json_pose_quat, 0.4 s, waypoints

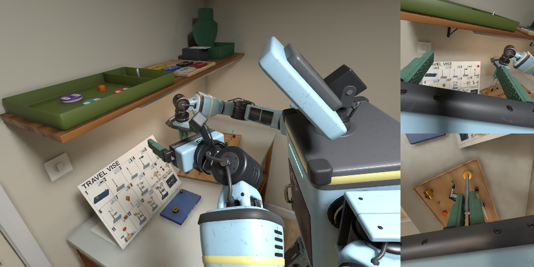R 550 -376 222, 0 1 -100, 94 -34 0, 9. L 450 104 526, 73 -67 -7, -68 -74 1, 110. Base. Camera 310 551 782, 14 -87 -48, -99 -15 -4
{"right": {"position": [0.550, -0.376, 0.222], "rotation": [0.003, -0.820, -0.572, -0.001], "gripper": 0.009}, "left": {"position": [0.450, 0.104, 0.526], "rotation": [0.250, 0.683, -0.263, 0.634], "gripper": 0.110}, "base": [0.000, 0.000, 0.000]}

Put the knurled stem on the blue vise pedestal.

{"right": {"position": [0.548, -0.280, 0.222], "rotation": [0.001, -0.671, -0.741, -0.004], "gripper": 0.000}, "left": {"position": [0.450, 0.105, 0.526]}}
